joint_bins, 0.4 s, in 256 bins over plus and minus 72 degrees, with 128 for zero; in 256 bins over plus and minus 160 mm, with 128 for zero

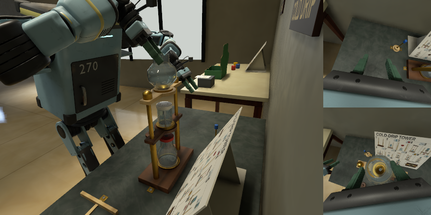R joints 103 29 -66 121 -112 94 61, 455 -47 443, 51 26 -82, 44 -90 -1, 74. L joints 93 77 -103 136 -152 60 78, 428 324 225, 65 -1 -76, -1 -100 0, 51. Torso joints 483. Base. Camera 760 -548 519, -49 78 -39, 86 50 -7

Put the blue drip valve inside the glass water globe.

135 134 137 136 141 137 135 171 134 105 131 107 160 133 107 108 128 128 128 128
